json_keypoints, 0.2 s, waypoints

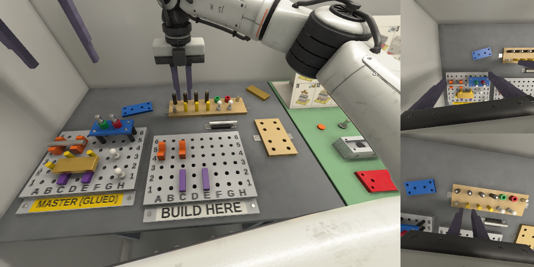R 559 -49 943, -1 0 -100, -14 -99 0, 25. L 571 234 1087, 0 0 -100, 0 -100 0, 128. Base. Head -12 51. Camera 144 -16 1252, 61 -13 -78, -21 -98 0
{"right": {"points": [560.9, -48.6, 1063.3, 562.4, -26.5, 943.3, 556.2, -70.6, 943.4]}, "left": {"points": [570.7, 233.6, 1206.9, 570.8, 159.7, 1086.8, 570.8, 307.7, 1087.0]}, "base": [0.0, 0.0, 0.000], "head": [-0.210, 0.894]}

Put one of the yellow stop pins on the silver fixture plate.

{"right": {"points": [566.9, -49.9, 1050.3, 570.1, -28.2, 930.3, 563.9, -72.3, 930.4]}, "left": {"points": [570.7, 233.6, 1206.9, 570.7, 159.7, 1086.9, 570.7, 307.7, 1087.0]}}
